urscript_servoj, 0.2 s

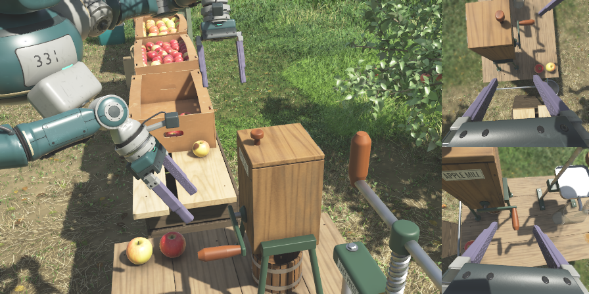R joints 64 16 -80 92 -137 68 43, 423 36 333, 45 30 -84, 56 -83 0, 80. L joints -30 84 46 113 -80 87 -24, 302 336 462, 27 -26 -93, -70 -72 -1, 80. Torso joints 805. Camera 905 -489 827, -53 70 -47, 81 58 -5
servoj([1.1128, 0.2746, -1.3992, 1.6075, -2.3900, 1.1862, 0.7571]) # right
rq_move(0) # right
servoj([-0.5256, 1.4578, 0.8080, 1.9726, -1.3999, 1.5134, -0.4234]) # left
rq_move(0) # left
set_torso([0.805])

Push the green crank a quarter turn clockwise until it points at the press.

halt
